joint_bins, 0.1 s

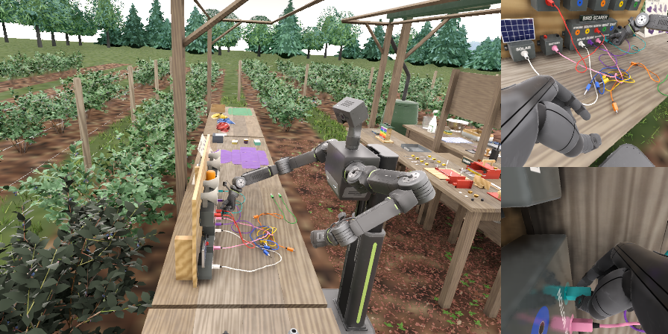R joints 54 29 -64 55 81 -46 149, 683 -159 848, 68 67 -28, -23 -17 -96, 0, tips 7 32 103, 13 50 106, 5 38 53, -9 36 47, -18 35 43. L joints 39 117 -72 115 -18 55 141, 271 373 1022, -36 -66 -66, -93 34 18, 11, tips 12 -23 105, 13 -56 105, 5 -37 62, -8 -34 56, -18 -33 50. Torso joints 759. Base. Camera 668 1475 1739, -8 -93 -35, -100 7 5

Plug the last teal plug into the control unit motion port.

128 128 128 127 128 128 127 0 128 128 128 128 128 128 128 128 128 128 128 128 128 128 128 128 128 128 128 128 128 128 33 128 128 128 128 128 128 128 128 128 128 128 128 128 128 128 128 128 128 128
